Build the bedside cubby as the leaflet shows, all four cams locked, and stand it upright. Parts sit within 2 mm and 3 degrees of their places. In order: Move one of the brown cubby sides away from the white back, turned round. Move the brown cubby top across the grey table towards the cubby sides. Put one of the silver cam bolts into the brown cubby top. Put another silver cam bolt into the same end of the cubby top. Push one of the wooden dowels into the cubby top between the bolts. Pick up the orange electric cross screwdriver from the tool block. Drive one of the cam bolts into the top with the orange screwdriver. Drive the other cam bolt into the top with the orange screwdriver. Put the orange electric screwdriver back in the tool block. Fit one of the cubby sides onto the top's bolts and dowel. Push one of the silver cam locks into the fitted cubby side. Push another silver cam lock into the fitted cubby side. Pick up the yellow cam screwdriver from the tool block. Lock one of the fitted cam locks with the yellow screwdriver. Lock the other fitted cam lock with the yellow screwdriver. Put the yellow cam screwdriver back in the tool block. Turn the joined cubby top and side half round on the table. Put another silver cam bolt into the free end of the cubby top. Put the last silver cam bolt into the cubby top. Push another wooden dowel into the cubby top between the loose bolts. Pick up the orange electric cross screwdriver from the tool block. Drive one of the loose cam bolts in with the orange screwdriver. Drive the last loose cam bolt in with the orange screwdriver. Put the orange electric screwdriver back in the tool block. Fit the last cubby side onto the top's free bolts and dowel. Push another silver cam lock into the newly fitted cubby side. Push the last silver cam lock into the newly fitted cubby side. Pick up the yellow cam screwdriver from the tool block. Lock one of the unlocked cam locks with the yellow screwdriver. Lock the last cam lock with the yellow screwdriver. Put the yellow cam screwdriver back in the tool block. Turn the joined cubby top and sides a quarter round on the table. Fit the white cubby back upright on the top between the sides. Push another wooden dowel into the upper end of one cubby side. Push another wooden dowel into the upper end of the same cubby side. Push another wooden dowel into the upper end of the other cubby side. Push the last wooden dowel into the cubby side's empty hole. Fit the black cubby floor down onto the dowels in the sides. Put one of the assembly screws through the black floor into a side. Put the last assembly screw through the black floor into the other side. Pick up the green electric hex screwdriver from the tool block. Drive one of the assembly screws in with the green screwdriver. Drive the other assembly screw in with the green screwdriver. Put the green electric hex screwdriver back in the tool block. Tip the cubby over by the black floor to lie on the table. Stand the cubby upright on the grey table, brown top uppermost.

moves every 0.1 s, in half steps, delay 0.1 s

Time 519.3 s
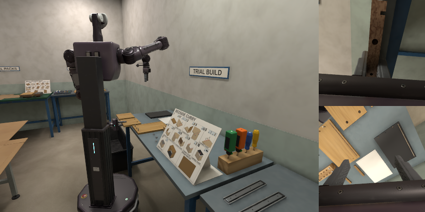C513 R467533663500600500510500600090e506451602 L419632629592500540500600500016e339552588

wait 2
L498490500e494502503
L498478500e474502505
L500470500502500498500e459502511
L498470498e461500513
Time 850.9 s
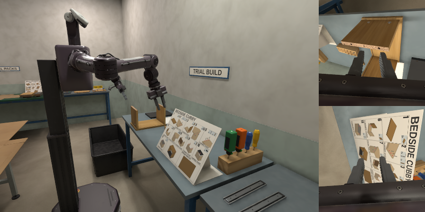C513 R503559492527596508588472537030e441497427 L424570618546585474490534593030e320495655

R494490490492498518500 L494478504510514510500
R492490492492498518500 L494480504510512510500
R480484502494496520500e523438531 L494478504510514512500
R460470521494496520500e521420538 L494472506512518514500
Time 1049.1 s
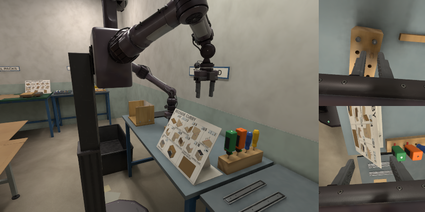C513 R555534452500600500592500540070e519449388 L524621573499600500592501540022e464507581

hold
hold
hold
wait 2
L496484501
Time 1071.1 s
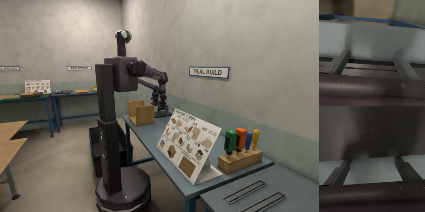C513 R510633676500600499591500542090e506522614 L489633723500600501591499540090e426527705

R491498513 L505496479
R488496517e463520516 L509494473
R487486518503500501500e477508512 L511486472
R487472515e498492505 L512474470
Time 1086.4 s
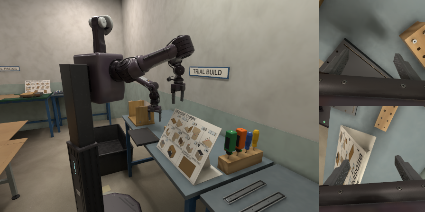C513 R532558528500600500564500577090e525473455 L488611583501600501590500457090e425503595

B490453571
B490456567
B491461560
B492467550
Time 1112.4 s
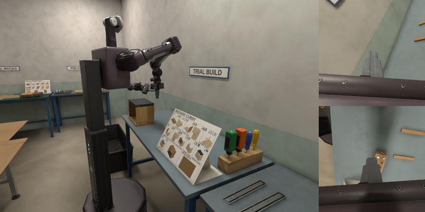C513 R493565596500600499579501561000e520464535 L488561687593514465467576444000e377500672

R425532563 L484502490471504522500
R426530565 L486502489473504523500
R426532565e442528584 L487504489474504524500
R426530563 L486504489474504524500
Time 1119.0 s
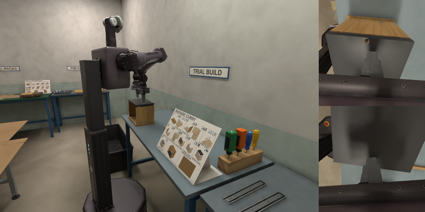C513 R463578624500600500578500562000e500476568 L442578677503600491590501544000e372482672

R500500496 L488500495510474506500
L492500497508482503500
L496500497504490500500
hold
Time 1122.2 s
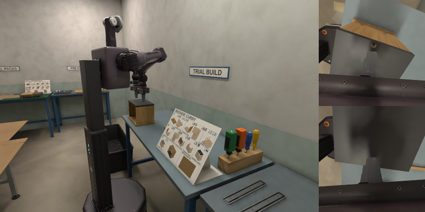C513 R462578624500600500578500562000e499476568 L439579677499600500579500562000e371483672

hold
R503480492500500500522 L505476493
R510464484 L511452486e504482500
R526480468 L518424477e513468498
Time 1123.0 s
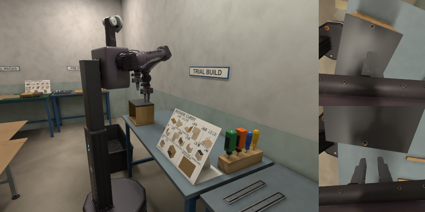C513 R473579614500600500578500562022e508473560 L445555672500600500579500562000e373472670

R560548442 L512444485e514456488
R561548444 L504470491e510476493
R561550444 Le508492498
R562548441
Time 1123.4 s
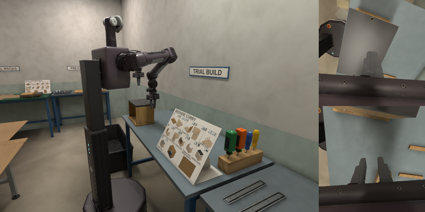C513 R487590602500600500578500562022e516477550 L447545669500600500579500562000e375462667

R564548440
R562548441e531540442
R563548443e533560429
R563550443e525564426
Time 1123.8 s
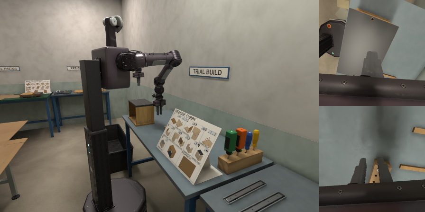C513 R501601590500600500578500562022e523483538 L447545669500600500579500562000e375462667

R561548444500500500500e516548435
R549536455e509530452
R534524466e504528464
R517514480
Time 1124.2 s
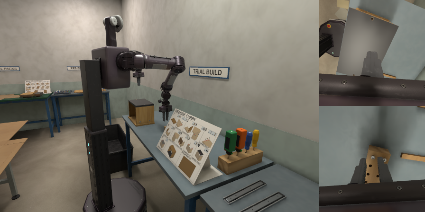C513 R513610579500600500578500562022e528494523 L448545669500600500579500562000e375462667

hold
hold
hold
hold
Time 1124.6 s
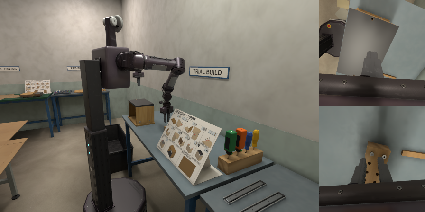C513 R514611578500600500578500562022e528496520 L447545669500600500579500562000e375462668

hold
L498496496
hold
R497498499 L498498496
hold
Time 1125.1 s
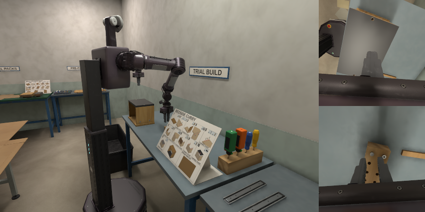C513 R514611578500600500578500562022e528496520 L447545669500600500579500562000e375462667

hold
R499514498
R499530498
R499536498
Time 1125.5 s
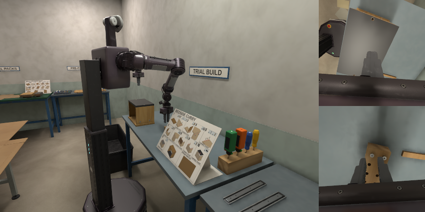C513 R514613578500600500578500562022e528497521 L447545669500600500579500562000e375462668

R498532501
R499528498
R499522498
R498512496
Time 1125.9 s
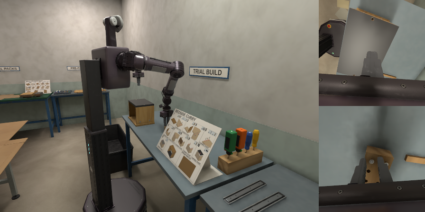C513 R514620578500600500578500562022e527501523 L447545669500600500579500562000e375462668

hold
R499500498
R499500498500500500478
R499498498
hold
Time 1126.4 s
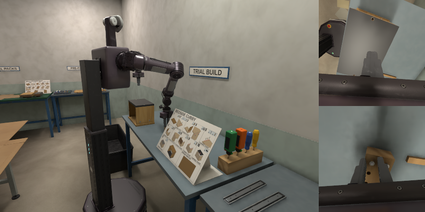C513 R514622578500600500578500562022e526503523 L447545669500600500579500562000e375462668

hold
hold
hold
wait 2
R499486498
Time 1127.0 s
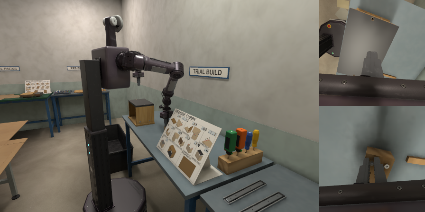C513 R514622578500600500578500562008e526503523 L447545669500600500579500562000e375462668

R499468498
R499450498e506470495
R498440496e507460492
R497434499
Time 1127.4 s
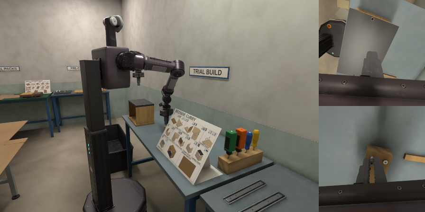C513 R514615578500600500578500562008e527499522 L447545669499600500579500562000e375462667

R493430504
R475426517
R455422535
R444424544
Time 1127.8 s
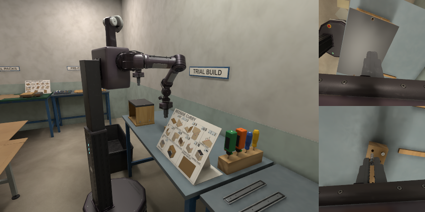C513 R512600580500600500579500562008e528490519 L447545669500600500579500562000e375462667

R442426548
R438430550e485466557
R435436549e480466562
R433444553e471460571
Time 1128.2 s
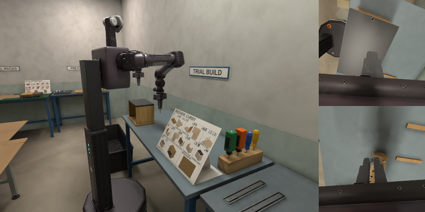C513 R499584591500600500578500562008e526484529 L447545669500600500579500562000e375462667

R428450557e464458575
R426456561e456460577
R425462559e452464572
R423466560e445476573
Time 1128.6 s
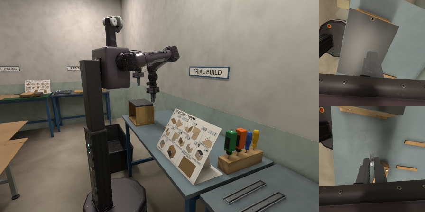C513 R483572604500600500578500562008e518475545 L447545669499600500579500562000e375462667

R426470558
R436480551
R449494540
R472512519
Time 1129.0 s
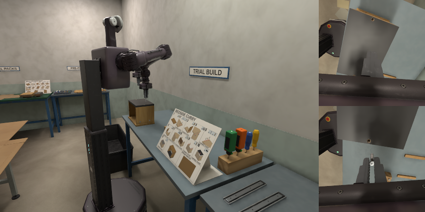C513 R468566617500600499578500562008e507471560 L447545669500600500579500562000e375462667

R490522503
R501516497
hold
hold
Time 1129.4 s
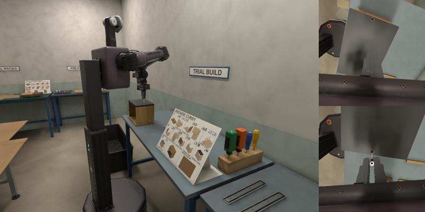C513 R464570620500600500578500562008e504474564 L447545669500600500579500562000e375462667

R498498496
hold
hold
hold
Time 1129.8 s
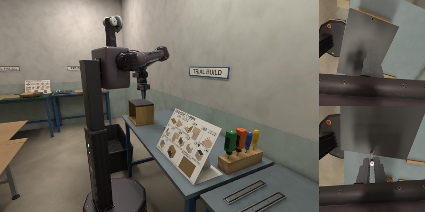C513 R464570620500600500578500562008e504474564 L447545669500600500579500562000e375462667

R502500495
hold
hold
R498498496
hold
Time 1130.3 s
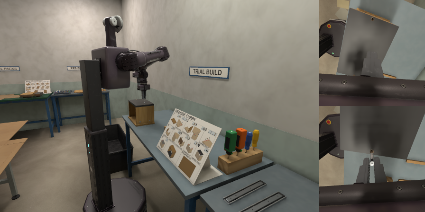C513 R464570620500600500578500562008e504474564 L447545669500600500579500562000e375462667

R498502496
R498508496501500502500
R499512498
R499514498
R498514496
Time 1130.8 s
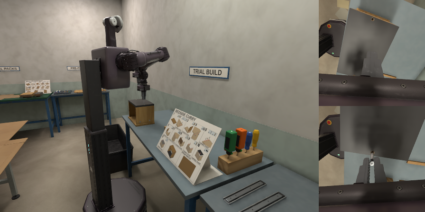C513 R464572620499600500578501562008e504475564 L447545669500600500579500562000e375462667

R498514496
R501512497
R501512497502500499500
R500514496
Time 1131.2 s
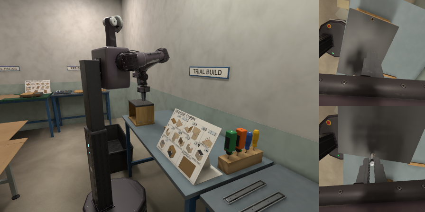C513 R464575620499600500578501562008e504477564 L447545669500600500579500562000e375462667

R498514496
R499510498
hold
hold
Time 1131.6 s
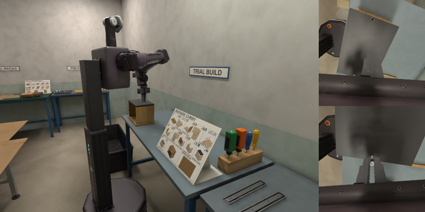C513 R464578620499600500578500562008e504479565 L447545669500600500579500562000e375462667

R500500496
R500500496500500500514
hold
hold
hold
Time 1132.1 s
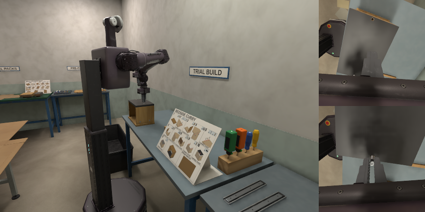C513 R464578620499600500578500562008e504479565 L447545669500600500579500562000e375462667

hold
hold
R499494498
R499476498e497482499
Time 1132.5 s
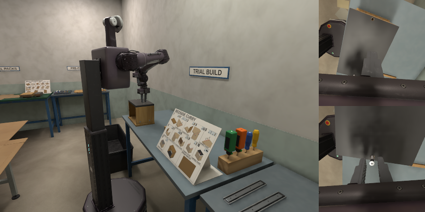C513 R464578620499600500578500562022e504479565 L447545669500600500579500562000e375462667

R501462497e498474496
R500472496
hold
R500498496
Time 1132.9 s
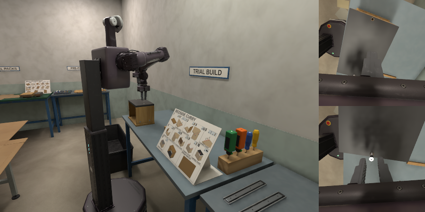C513 R464572620499600501578500562022e504475564 L447545669500600500579500562000e375462667

hold
R503498496
R517498485
R534498469
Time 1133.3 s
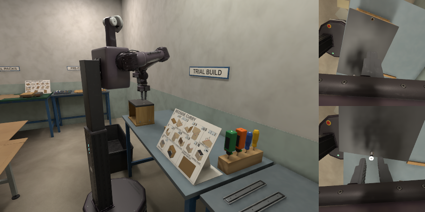C513 R464572620499600500578500562022e504475564 L447545669500600500579500562000e375462667

R556500451
R569504437
R572508429e547492433
R569514429499500498500
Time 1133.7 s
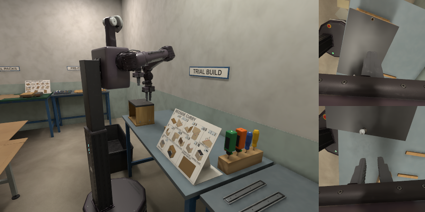C513 R477573609499600501578500562022e513474553 L447545669500600500579500562000e375462667

R566518428
R564520429
R564528433
R567538438e522512442
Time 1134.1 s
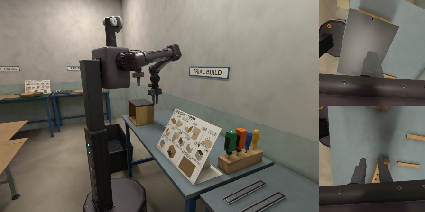C513 R492577594500600500578500562022e522474537 L447545669500600500579500562000e375462667

R567548447e517516451
R566558457e514526461
R561568466e511538474
R558574477e510556479
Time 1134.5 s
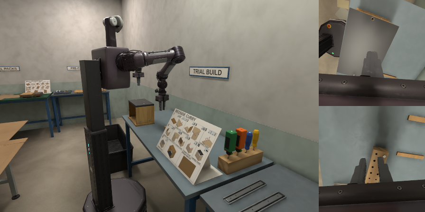C513 R507589583500600500578500562022e527478525 L447545669500600500579500562000e375462667

R554580486e506564490
R549580490e502568495 Le507500501
R539562493e499550498
R528544493e497534504
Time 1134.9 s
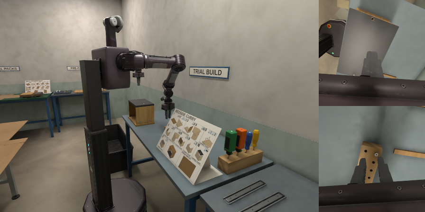C513 R519607581500600500579501562022e528491522 L447545669500600500579500562000e375462667

R512522496e497516508
Re498504505
R499498498
R499498498
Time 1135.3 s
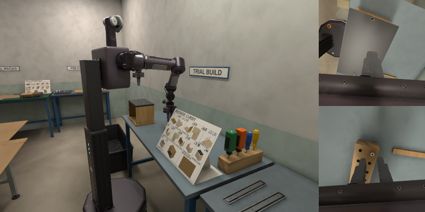C513 R521611580500600500578500562022e528495522 L447545669500600500579500562000e375462668

hold
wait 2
R498498501
hold
hold
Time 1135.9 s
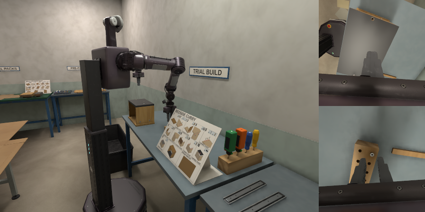C513 R521611581500600500578500562022e528495522 L447545669500600500579500562000e375462668

hold
R499516498
R501532497
R501536497
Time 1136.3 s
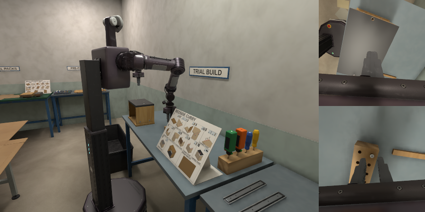C513 R521614581500600500578500562022e528496523 L447545669500600500579500562000e375462668

R499532498
R499528498
R500522496
R498512496
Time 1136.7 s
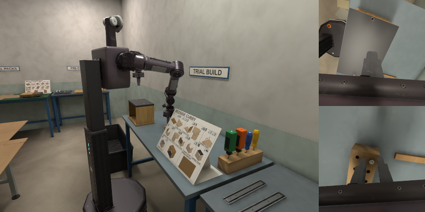C513 R521621581500600500578500562022e527501525 L447545669500600500579500562000e375462668

hold
hold
R499498498500500500478
hold
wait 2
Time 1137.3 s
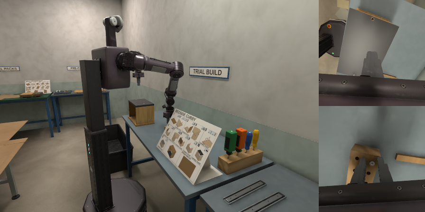C513 R521622581500600500578500562022e526502525 L447545669500600500579500562000e375462668

hold
hold
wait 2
R499486498
R499472498
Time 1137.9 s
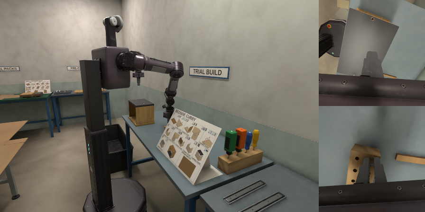C513 R521622581500600500578500562008e526502525 L447545669500600500579500562000e375462668

R501456497
R501444497
R502440499
R506440504
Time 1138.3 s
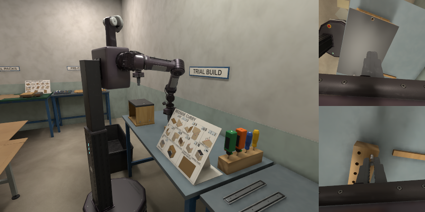C513 R521613581500600500578500562008e528497522 L447545669500600500579500562000e375462668

R523436518
R540434529
R551438539
R553444542
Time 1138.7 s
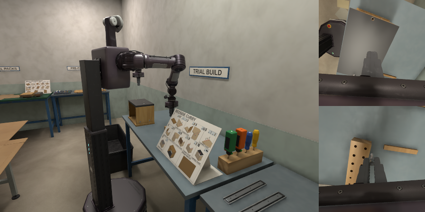C513 R527599585500600500578500562008e528490521 L447545669500600500579500562000e375462668

R543454536
R530466523
R516482510
hold
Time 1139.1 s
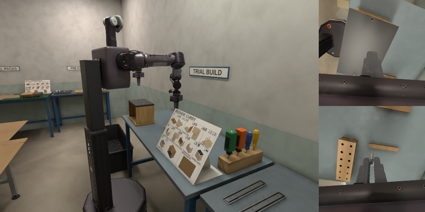C513 R536589593500600500578500562008e527486527 L447545669499600500579500562000e375462668

hold
hold
hold
hold
hold
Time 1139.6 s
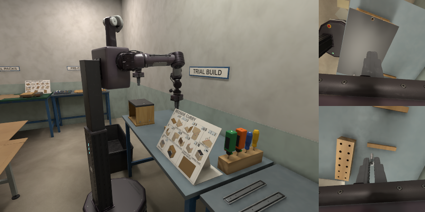C513 R537589593500600500578500562008e527486527 L447545669500600500579500562000e375462668

R500500496
hold
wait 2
B500503503
B501512512
